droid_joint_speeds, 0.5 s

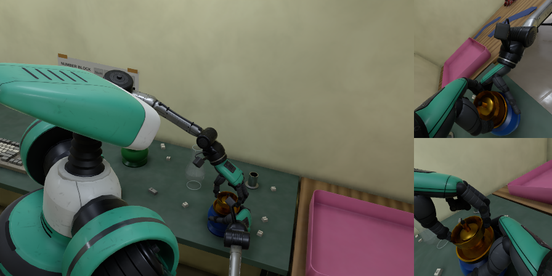R joints 35 29 -51 100 -144 30 -106, 522 73 64, 2 86 -51, 100 -2 1, 96, tips 17 -18 119, 22 99 126, 5 102 127, -12 102 123, -28 99 105. L joints 115 44 -119 104 100 -35 -3, 517 77 124, 1 2 -100, -55 84 1, 59, tips 13 -9 124, 23 -84 125, 5 -83 125, -10 -43 56, -22 -42 51. Torso joints 247. Base. Camera -111 -606 868, 52 70 -49, 83 -55 11

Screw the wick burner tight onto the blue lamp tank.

[0.00, 0.00, 0.00, 0.00, 0.00, 0.00, 0.00, 0.08, 0.000, 0.000, 0.000, 0.000, 0.000, 0.000, 0.000, 0.000, 0.000, 0.000, 0.000, 0.000, 0.000, 0.000, 0.000, -0.35, -0.05, 0.41, -0.35, 0.59, -0.47, -1.28, 0.54, 0.000, 0.000, 0.000, -0.002, -0.003, 0.000, 0.001, -0.003, 0.002, 0.000, 0.000, 0.000, 0.000, 0.000, 0.000, 0.000, 0.000, 0.000, 0.000]
